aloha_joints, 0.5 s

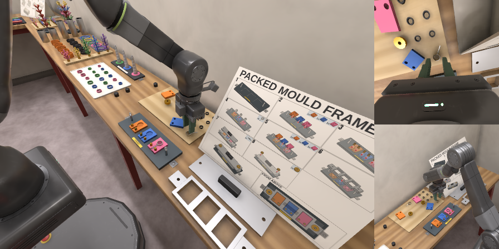R joints 17 47 84 0 49 2, 542 -215 51, 0 0 -100, -33 -94 0, 29. Torso joints 437. Camera 193 -479 482, 57 44 -69, 63 -78 2
[0.297, 0.819, 1.459, 0.004, 0.858, 0.039, 0.26, 0.437]

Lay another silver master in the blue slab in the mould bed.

[0.297, 0.861, 1.466, 0.004, 0.811, 0.029, 0.26, 0.437]
